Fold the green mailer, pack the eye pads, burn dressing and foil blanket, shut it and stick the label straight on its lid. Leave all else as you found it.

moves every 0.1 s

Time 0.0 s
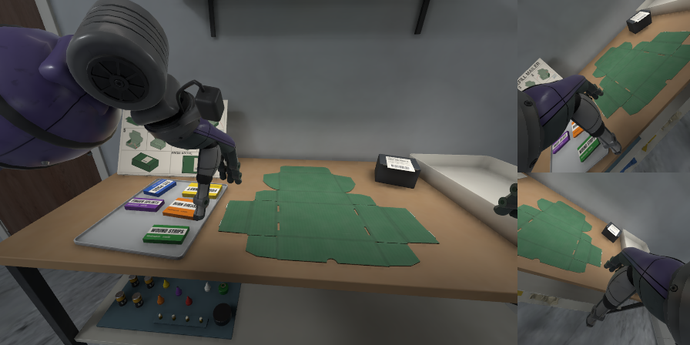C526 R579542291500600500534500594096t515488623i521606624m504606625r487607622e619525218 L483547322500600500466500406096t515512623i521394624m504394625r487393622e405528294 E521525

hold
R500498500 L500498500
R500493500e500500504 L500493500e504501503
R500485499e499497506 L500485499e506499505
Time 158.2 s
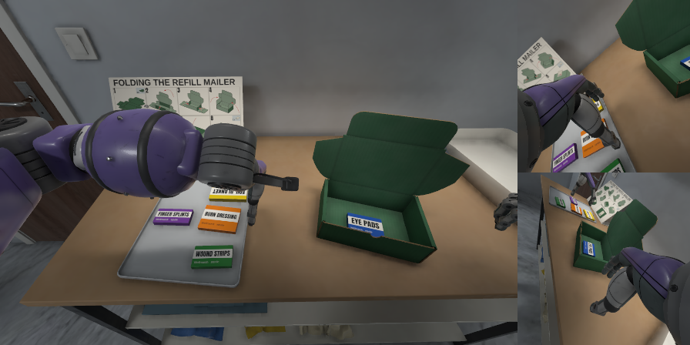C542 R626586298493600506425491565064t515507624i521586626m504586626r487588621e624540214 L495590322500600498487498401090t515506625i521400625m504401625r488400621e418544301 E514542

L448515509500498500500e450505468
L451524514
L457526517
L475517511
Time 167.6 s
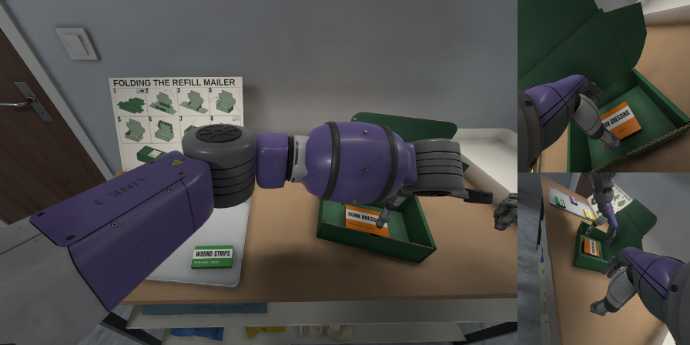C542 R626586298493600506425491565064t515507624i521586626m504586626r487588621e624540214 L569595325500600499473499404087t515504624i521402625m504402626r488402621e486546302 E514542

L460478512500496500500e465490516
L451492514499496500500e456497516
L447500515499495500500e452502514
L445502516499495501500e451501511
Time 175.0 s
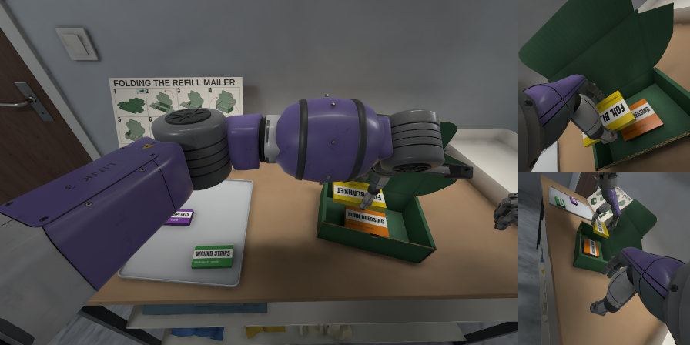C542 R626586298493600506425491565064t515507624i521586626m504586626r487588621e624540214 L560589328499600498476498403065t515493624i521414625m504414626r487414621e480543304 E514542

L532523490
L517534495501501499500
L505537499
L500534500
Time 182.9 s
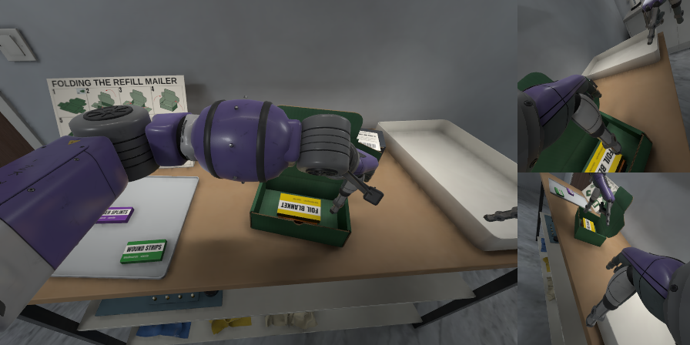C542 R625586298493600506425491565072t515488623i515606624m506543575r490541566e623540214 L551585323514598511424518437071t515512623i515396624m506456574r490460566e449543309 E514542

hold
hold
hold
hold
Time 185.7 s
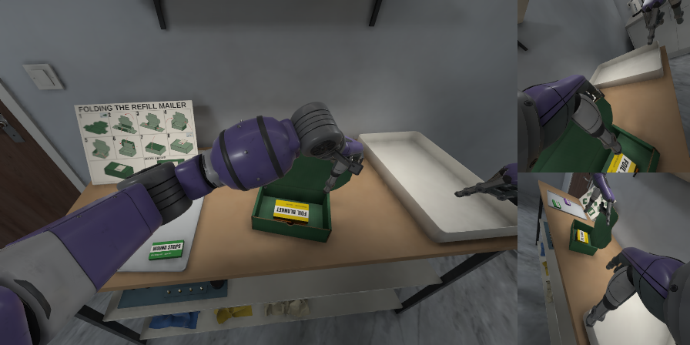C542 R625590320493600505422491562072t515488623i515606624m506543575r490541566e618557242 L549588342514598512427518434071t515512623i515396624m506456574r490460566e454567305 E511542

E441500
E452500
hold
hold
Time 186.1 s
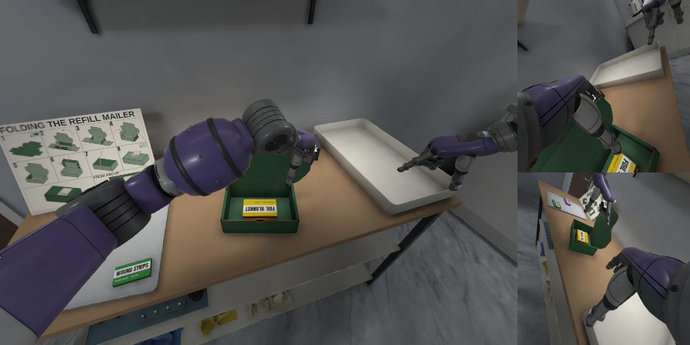C542 R605590342492600504412491546072t515488623i515606624m506543575r490541566e613557264 L527588349511598514441518422071t515512623i515396624m506456574r490460566e440567295 E500542

hold
hold
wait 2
R486503503506495499500t500501501i500493502 Lt500498501i500502501
R473507506511490499500t500507502i500488502 Lt500493501i500507501
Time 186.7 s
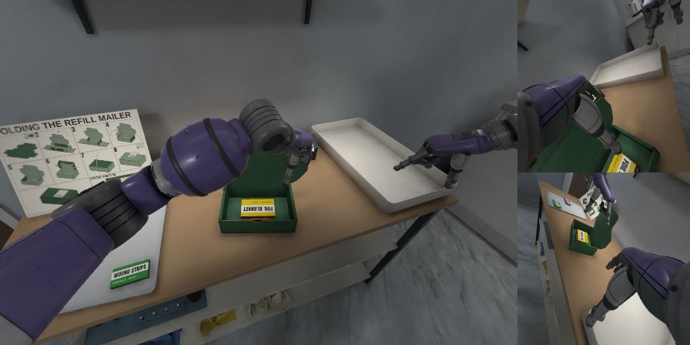C542 R604590343492600504411491545072t515488623i515606624m506543575r490541566e613558264 L526588349511598514441518421071t515512623i515396624m506456574r490460566e440567294 E500542

R465511508514487499500t500511501i500484501 Lt500488501i500512501
R467510509514487499500t500512501i500488500 L500500500t500486501i500513500
R466511508514486499500t500510500i500489500 Li500511500
R468510508514487499500i500494500 Li500511500
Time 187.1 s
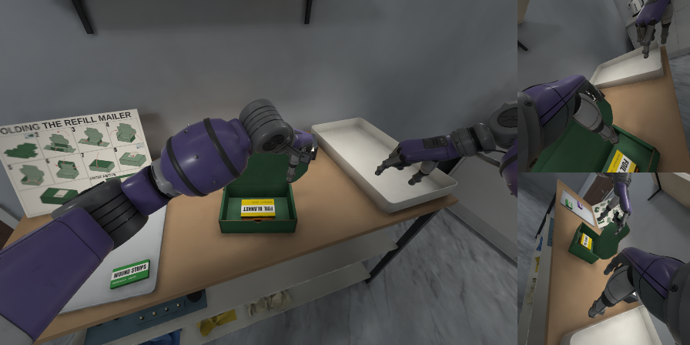C542 R589594347491597524404486523048t515502626i515587625m506543575r490541566e611564263 L526588349511598514441518421048t515497626i515411625m506456574r490460566e440567294 E500542

R466510508515487499500t500505499i500495500 Lt500497498i500512500
R468509508514487499500t500509500i500496500 Lt500492499i500512500
R467511508514487499500t500510500i500496500 Lt500489500i500512500
R468511509514487499500t500505500i500492500m500500499r500500499 Lt500489500i500510500
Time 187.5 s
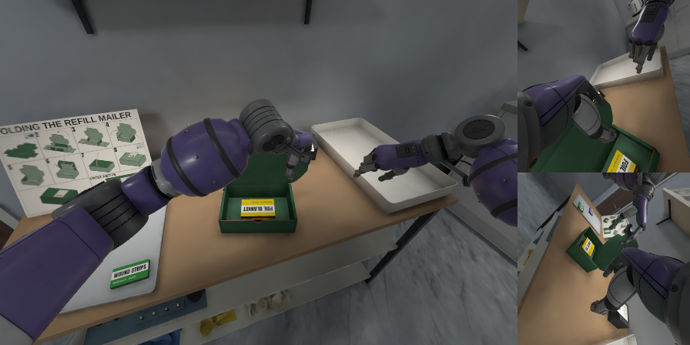C542 R575598351486590541401485501037t515510625i515581626m506543575r490541566e607570263 L526588349511598514441518421034t515490624i515425626m506457574r490460566e440567294 E500542

R467511509514487498500t500498500i500498500 Lt500489500i500506500
R467510509514487498500t500502500 Lt500490500i500504500
R467511509514487499500t500508499i500494499 Lt500491500
R468511509514487499500t501518497i501484497m500500497r500500497e487511507 Lt500496499i501509498m500500499r500500499
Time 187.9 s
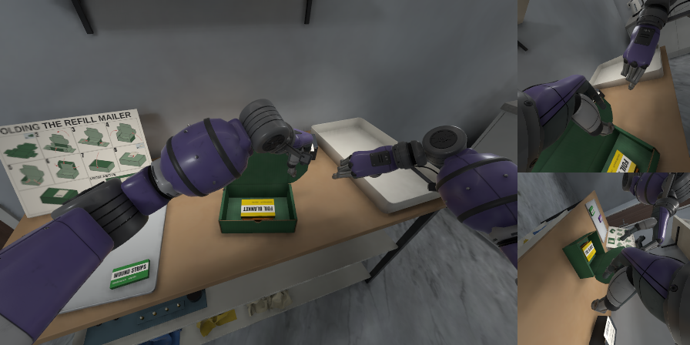C542 R561602356479581555403488480032t515513625i515577625m506543574r490541566e602576266 L526588349511598514441518421018t515477624i515432626m506457574r490460566e440567294 E500542

R468511509514487499500t500501500i500502500m500500501r500500501 Lt499500500i500501500m501500500
R468510509515487499500m500500501 L497502500t500498500i500502500
R468510509514487499500 L482512501503505497500t501489498i501508498m500500499r500500498
R470511508513488498500 L464525503506510494500t500499500i499498500m500500501r500500501
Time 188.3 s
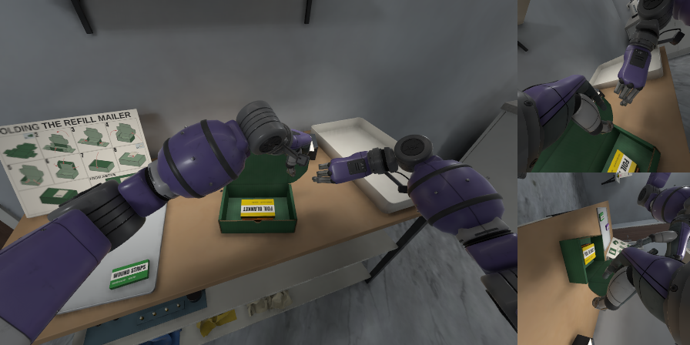C542 R547606359469569566408496460030t515516625i515578625m506543574r490540566e595580269 L523590349513598516439520423012t515473624i516436625m507457574r490460565e436569293 E500542

R480507506509493499500 L454532504508512492500t500501500r500500501
L452532503508512491500t499504501
R500500500 L454533503508512491500
L458532503507512492500
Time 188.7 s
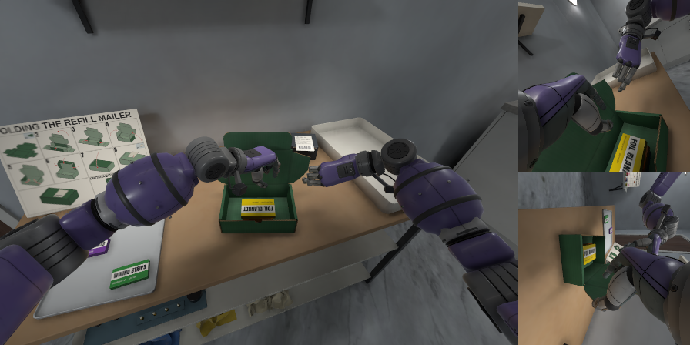C542 R542608361465563569411500455031t515515625i515579625m506543574r490541566e592582270 L505603350527593523430536438014t515474624i515433625m507457575r490460566e416575280 E500542

L466534503506509494500
L477535503504505496500
L489535502502503498500
L497533501
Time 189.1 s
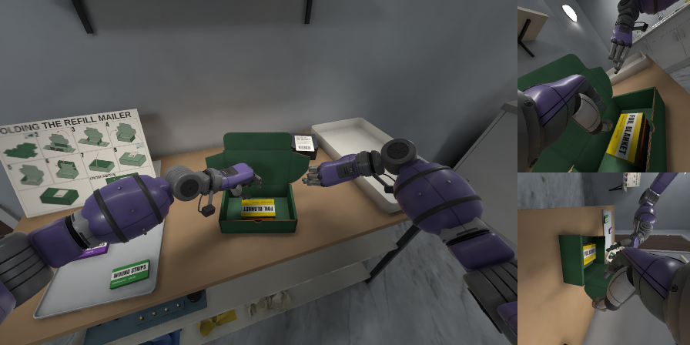C542 R542608361465564569411500455031t515515625i515579625m506543574r490541566e592582270 L495617352535590526428544447014t515474624i515433625m507457575r490460566e409576274 E500542

L500533500e507508499
L501532500e508508499
L500524500
L501515500
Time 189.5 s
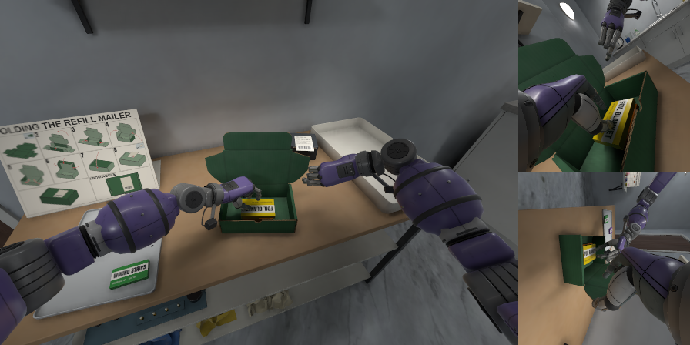C542 R542608361465564569411500455031t515515625i515579625m506543574r490541566e592582270 L495629351536590526427544447014t515474624i515433625m507457575r490460566e412579274 E500542

L501511500
L500511500
L500510500
Lt499507502
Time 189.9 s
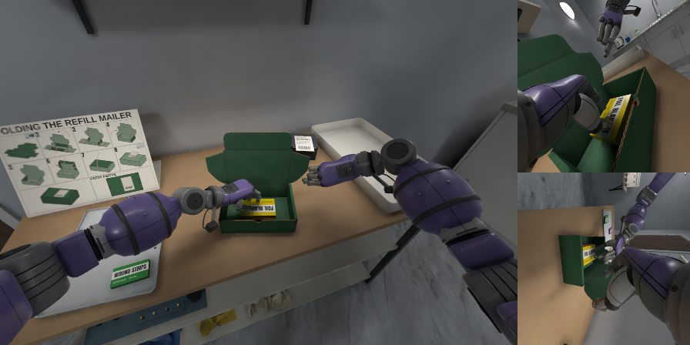C542 R542608361465564569411500455031t515515625i515579625m506543574r490541566e592582271 L495631352536590526428544447007t516467622i515433625m507457575r490460566e413580274 E500542

Lt499510503
L502507499t499512503
Lt498514503
Lt498516503
Lt498518503
R501499502 L501507499t498519504
Lt498520504
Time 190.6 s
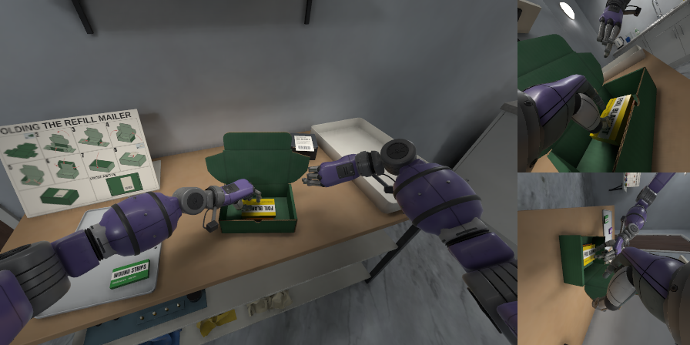C542 R542608361465564569411500455031t515515625i515579625m506543574r490541566e592582271 L495631352536590526428544447007t516467623i515433625m507457575r490460566e413580274 E500542

Lt498521503
Lt498522503
Lt498523502
R498500509499497499500 Lt498524502
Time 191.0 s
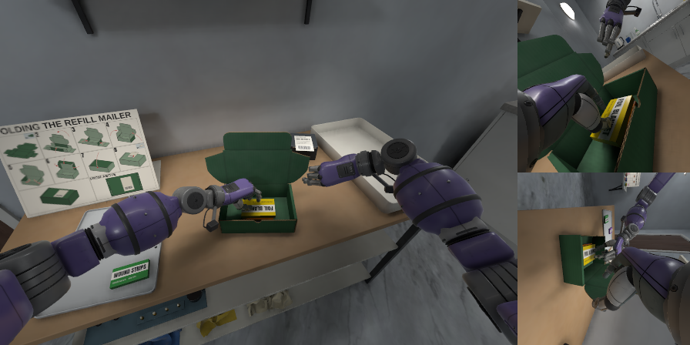C542 R542608361465564569411500454031t515515625i515579625m506543574r490541566e592582271 L495631353536590526428545447009t516468624i515433625m507457575r490460566e413580274 E500542

R495501522497491498500 Lt498525502
R492500531496488497500 Lt498525502
R490500531497488497500 Lt498526502
R487499524498493498500 Lt498526502
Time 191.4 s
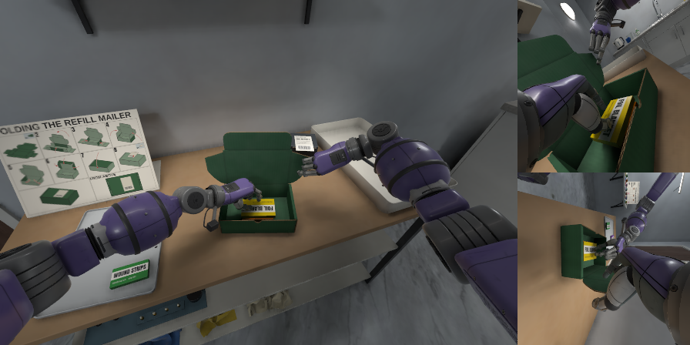C542 R538608372456567559420500440031t515515625i515579625m506543574r490541566e580572286 L495630353536589527428545447010t516470624i515433625m507457575r490460566e414580274 E500542

R482500511500502499500 Lt497527502
R480501500502510500500 Lt497528502
R486502494503516501500
R492500494504518502500 Lt497528501
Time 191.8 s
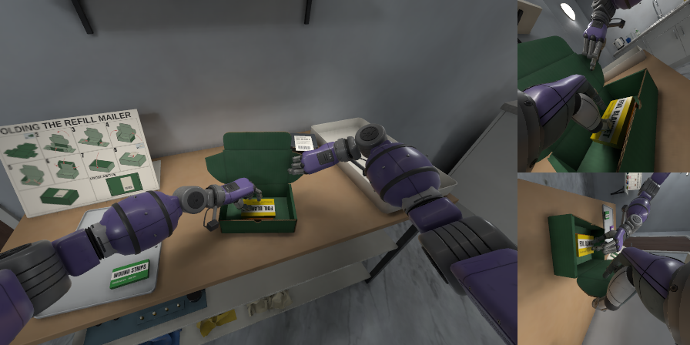C542 R532608372466566567411502454031t515514625i515579625m506543574r490541566e579576285 L495630353536589527428545447011t515471624i515433625m507457575r490460566e413580274 E500542

R494500494504519502500 Lt497529501
R494500495503519502500e516516475
R493500495503519502500 Lt497529500
R492501495502518501500 Lt497530500
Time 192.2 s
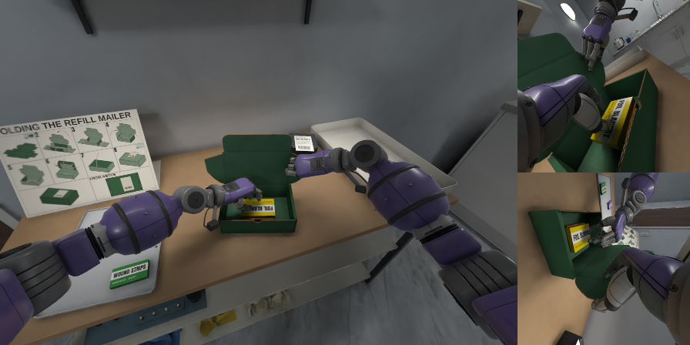C542 R530608370485562577402501480035t515511625i515579625m506543574r490541566e585583274 L495630353536589527428545447012t515472624i515433625m507457575r490460566e413580274 E500542

R491501495502518501500t500503499
R490500495501518500500t501505499
R488500495501519500500t501506499i499501500
R485500495500519500500t501505500i500498500
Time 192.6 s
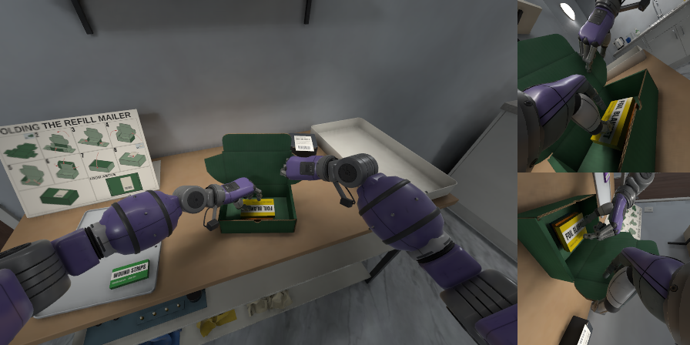C542 R528608368505561579400501506036t515510624i515579625m506543574r490541566e585588268 L495630353536589527428545447015t515474624i515433625m507457575r490460566e413580274 E500542

R480500494500518500500t500510500i500493499m500500498r500500498 Lt498526500
R478501493500512500500t501514500i501489499m500500497r500500497
R478501492500500500500t500504500i500503500m500500501r500499500 Lt499525501
R483502493500488499500t501501501m500500502r500500501
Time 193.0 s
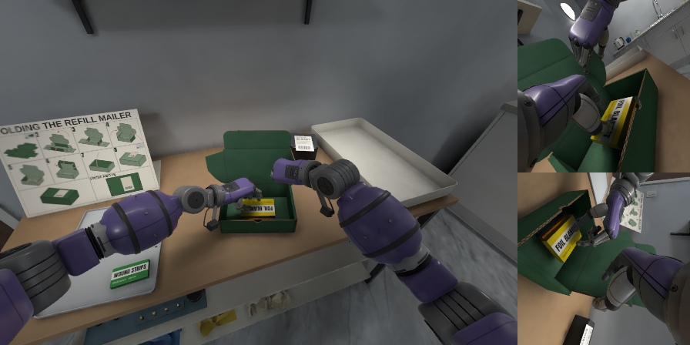C542 R520608364512561579401500514029t515515624i516574625m506543573r490540565e579594266 L495630353536589527428545447014t515474623i515433625m507457575r490460566e414580274 E500542

R486502496500482499500r500500502
R489502497500481500500 Lt498525501
R489501498499481500500t501504500
R489501500499481500500t501505499 Lt499524501
